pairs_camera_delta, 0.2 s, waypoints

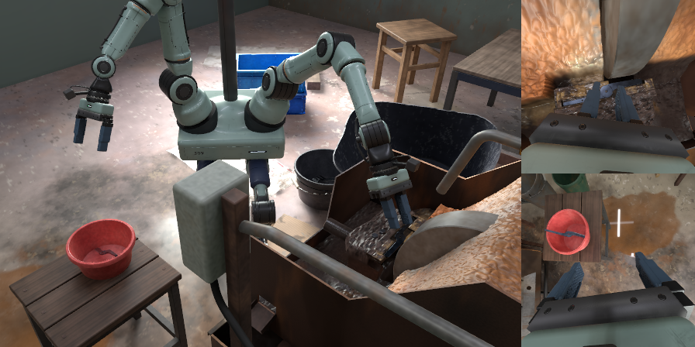R -499 -89 1369, -22 97 13, -84 -25 48, 94. L 346 119 1158, 29 96 0, -89 27 -38, 30. Camera 1007, 0 -82 -58

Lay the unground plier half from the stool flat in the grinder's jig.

R: position x=+0 y=+0 z=+0 | L: position x=-18 y=-55 z=+4 rotation rx=+1.3 ry=-0.3 rz=+0.4 grip=+14
